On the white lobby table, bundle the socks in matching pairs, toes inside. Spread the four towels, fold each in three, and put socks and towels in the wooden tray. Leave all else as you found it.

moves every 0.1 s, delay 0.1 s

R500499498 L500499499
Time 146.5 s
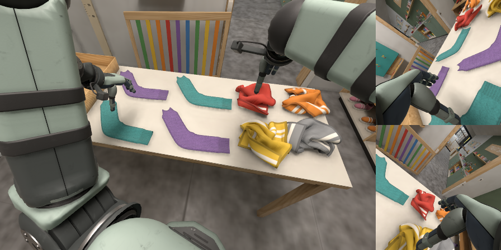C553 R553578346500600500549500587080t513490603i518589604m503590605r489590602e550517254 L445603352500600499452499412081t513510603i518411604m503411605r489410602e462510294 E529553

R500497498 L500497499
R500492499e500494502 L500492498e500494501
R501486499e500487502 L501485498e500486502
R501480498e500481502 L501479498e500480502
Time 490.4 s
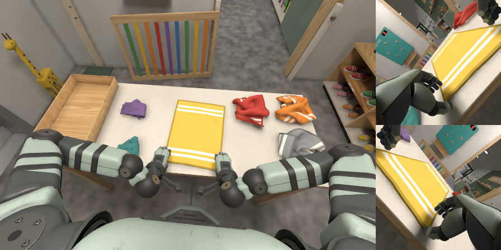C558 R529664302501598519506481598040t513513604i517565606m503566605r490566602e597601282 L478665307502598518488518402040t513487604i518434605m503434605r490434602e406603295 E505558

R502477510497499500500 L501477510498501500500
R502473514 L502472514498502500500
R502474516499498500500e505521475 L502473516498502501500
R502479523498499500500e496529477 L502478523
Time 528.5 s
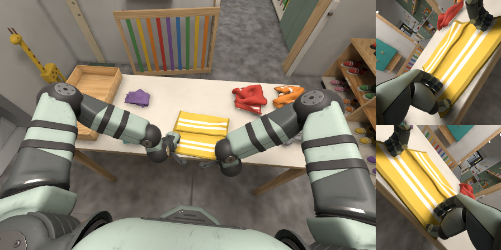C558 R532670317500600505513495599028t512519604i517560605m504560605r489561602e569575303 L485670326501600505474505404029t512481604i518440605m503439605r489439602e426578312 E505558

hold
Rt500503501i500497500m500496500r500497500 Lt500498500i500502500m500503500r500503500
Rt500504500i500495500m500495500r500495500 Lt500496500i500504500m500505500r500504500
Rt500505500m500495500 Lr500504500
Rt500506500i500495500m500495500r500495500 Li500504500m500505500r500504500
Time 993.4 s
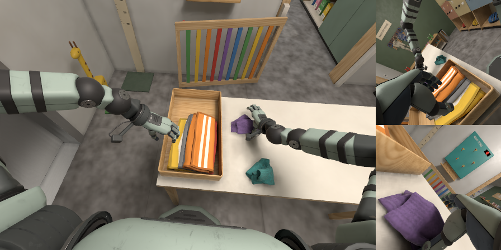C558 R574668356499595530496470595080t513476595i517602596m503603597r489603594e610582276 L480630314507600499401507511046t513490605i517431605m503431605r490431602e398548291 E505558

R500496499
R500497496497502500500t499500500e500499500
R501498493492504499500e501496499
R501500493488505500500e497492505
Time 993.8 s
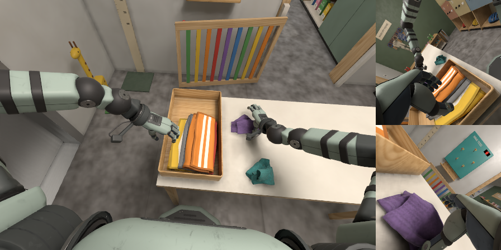C558 R574667355499596527498473596080t513476595i517602596m503603597r489603594e610581276 L480630314507600499401507511046t513490605i517431605m503431605r490431602e398548291 E505558

R502502493486506500500e494491509
R502502494485507500500e493493510
R503502494486507500500e491495511
R502501495491504500500
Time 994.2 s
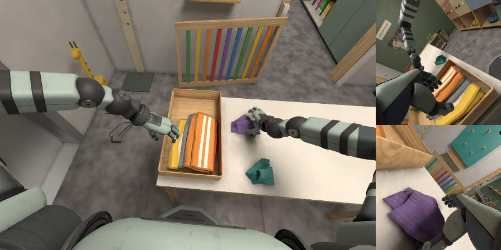C558 R575668352500600510505490599080t513476595i517602596m503603597r489603594e609578278 L480630314507600499401507511046t513490605i517431605m503431605r490431602e398548291 E505558

hold
R500499499499500500500
R500499499
hold
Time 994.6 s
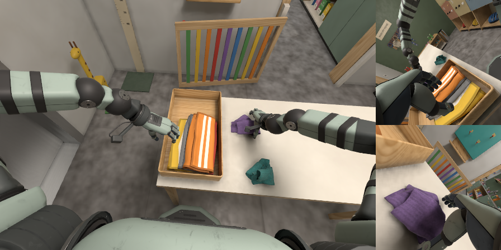C558 R576668351500600502509498600080t513476595i517602596m503603597r489603594e607577280 L480630314507600499401507511046t513490605i517431605m503431605r490431602e398548291 E505558

R500500499
hold
R500501499
R500503498
R500505497
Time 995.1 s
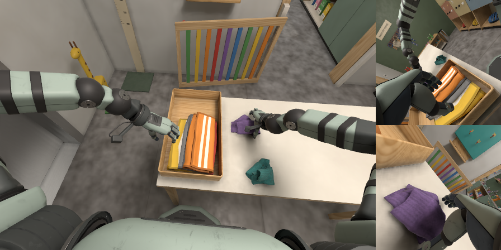C558 R576669351500600502509498600080t513476595i517602596m503603597r489603594e607577280 L480630314507600499401507511046t513490605i517431605m503431605r490431602e398548291 E505558

R501505497
R501505498
R500505498
R500504499
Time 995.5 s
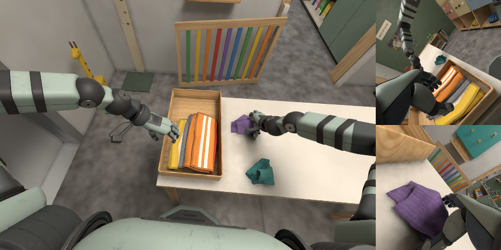C558 R576671350500600501509499600080t513476595i517602596m503603597r489603594e607578280 L480630314507600499401507511046t513490605i517431605m503431605r490431602e398548291 E505558

R500501499
hold
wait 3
Rt500503502i500499501m500497502r500497502
R500498499t500505503i500497502m500496503r500495503
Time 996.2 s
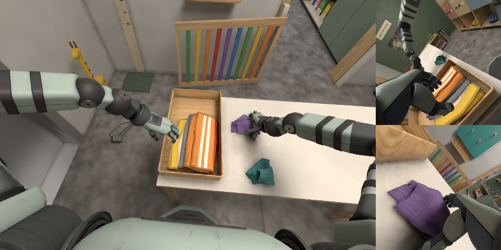C558 R576672350500600502509498600080t513476595i517602596m503602597r489603594e607579280 L480630314507600499401507511046t513490605i517431605m503431605r490431602e398548291 E505558

R500497499m500496503r500495503
R500497499t500503502i500497502m500496503r500496503
R500497499i500497502m500495503r500496503
Rt500501501i500498502m500495503r500496503
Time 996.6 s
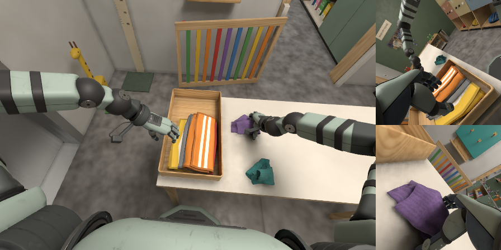C558 R576671350500600502509498600080t512481599i517599598m503598601r489597598e607579280 L480630314507600499401507511046t513490605i517431605m503431605r490431602e398548291 E505558

R499498499t500502501i500497502m500495503r500495503
R499498499t500503501i500497502m500495502r500494503
R500497499t500503501i501496502m500495502r500494502
Rt500503502i501497503m500495502r500494501
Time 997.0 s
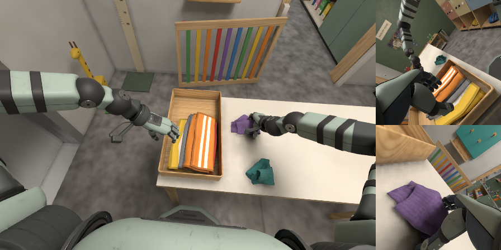C558 R576671350500600502509498600080t512484600i517595600m503591604r490591602e607578280 L480630314507600499401507511046t513490605i517431605m503431605r490431602e398548291 E505558

R500498499t500503502i500497502m500496501r500495500
Rt500503502i500495503m500496500r500495500
Rt500504502i500492503m500495500r500495500
Rt500505502i500494502m500495500r500495500
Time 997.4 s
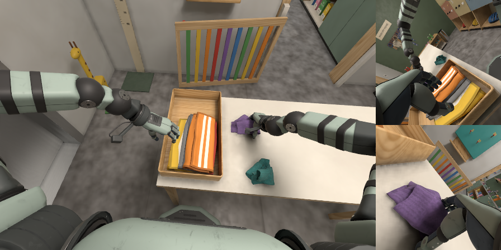C558 R576670350500600502509498600080t512487602i518590604m503586605r490584602e607578280 L480630314507600499401507511046t513490605i517431605m503431605r490431602e398548291 E505558

R500498499m500495500r500495500
Rt500504501i500495500m500495500r500495500
Rt500503501i500495500m500495500r500495500
Rt500505501i500496500m500495500r500495500
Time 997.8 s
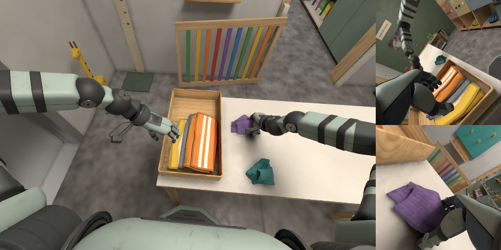C558 R576670350500600502509498600076t512492604i518583606m503580605r490578602e608578280 L480630314507600499401507511046t513490605i517431605m503431605r490431602e398548291 E505558

Rt500507501i500495500m500495500r500495500
Ri500495500m500495500r500495500
Rt500504500m500495500r500495500
Rt500503500i500496500m500495500r500495500
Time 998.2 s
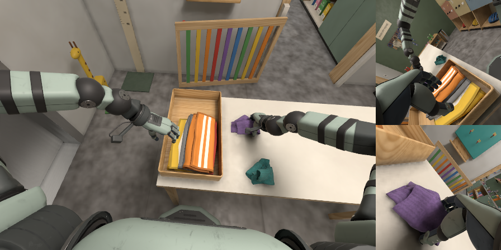C558 R576670350500600502509498600064t512499605i518577605m503574605r490572602e608578280 L480630314507600499401507511046t513490605i517431605m503431605r490431602e398548291 E505558

Ri500495500m500495500r500495500
Rt500503500m500495500r500495500
Ri500495500m500495500r500495500
Rt500502500i500495500m500495500r500495500
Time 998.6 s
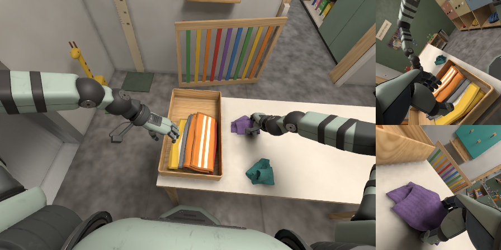C558 R576670350500600502509498600055t512502605i518572605m503568605r490566602e608578280 L480630314507600499401507511046t513490605i517431605m503431605r490431602e398548291 E505558

Rt500503500i500495500m500495500r500495500
Ri500495500m500495500r500495500
Ri500495500m500495500r500495500
Rt500503500i500495500m500495500r500495500
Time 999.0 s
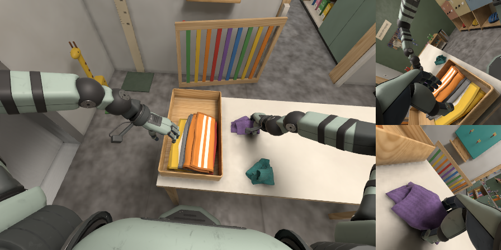C558 R576670350500600502509498600047t512504605i517566605m503562605r490560602e608578280 L480630314507600499401507511046t513490605i517431605m503431605r490431602e398548291 E505558

Ri500495500m500495500r500495500
Rt500503500i500495500m500495500r500495500
Rt500503500i500495500m500495500r500495500
Rt500504500i500495500m500495500r500495500
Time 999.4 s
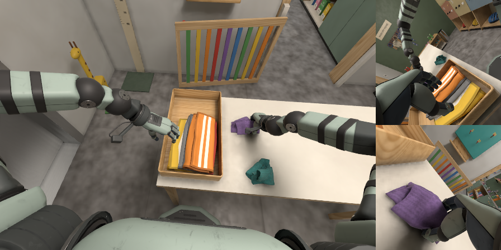C558 R576670350500600502509498600038t513507605i517560605m503556605r490554602e607578280 L480630314507600499401507511046t513490605i517431605m503431605r490431602e398548291 E505558

Rt500505500i500494500m500495500r500495500
Rt500505500i500494500m500495500r500495500
Rt500507500i500494500m500495500r500495500
Rt500508500i500494500m500495500r500495500
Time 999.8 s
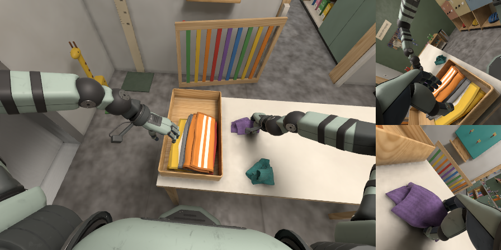C558 R576670350500600502509498600027t513512605i517554606m503550605r490548602e608578280 L480630314507600499401507511046t513490605i517431605m503431605r490431602e398548291 E505558

Rt500508500i500494500m500494500r500495500
Rt500508500i500493500m500494500r500495500
Rt500508499i500493499m500494499r500495500
Rt500509499i500492499m500494499r500495500
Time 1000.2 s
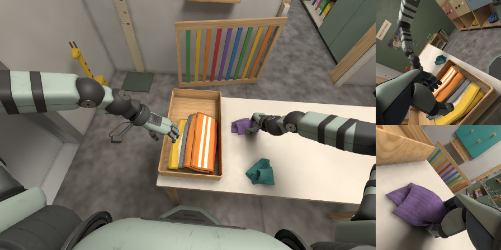C558 R576670350500600502509498600013t513520605i517548606m503544606r490542602e608578280 L480630314507600499401507511046t513490605i517431605m503431605r490431602e398548291 E505558

Rt500509500i500493499m500495500
Rt500503500i500493499
Rt500507499i500495499m500497499
Rt501516496i499491497m501494497
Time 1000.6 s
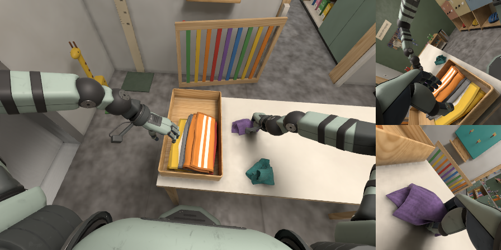C558 R576670350500600502509498600009t512521606i518543606m503541607r490538603e608578280 L480630314507600499401507511046t513490605i517431605m503431605r490431602e398548291 E505558

Rt502523493i499489495m501493496
Rt502525492i498487495m501492496
hold
hold
hold
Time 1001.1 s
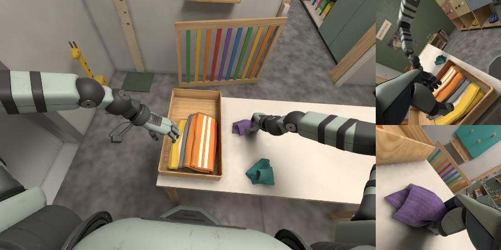C558 R576670350500600502509498600005t513522605i522540605m503541607r490538603e608578280 L480630314507600499401507511046t513490605i517431605m503431605r490431602e398548291 E505558

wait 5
R500499500
R500496500
R499493499
R499492499
R500491499
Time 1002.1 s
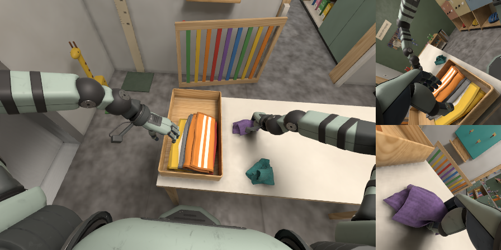C559 R576669350500600501509499600005t513522605i522540605m503541607r490538603e608577279 L480630314507600499401507511046t513490605i517431605m503431605r490431602e398548290 E505558

R500491499
R500490499
R499486500499500500500
R498481502
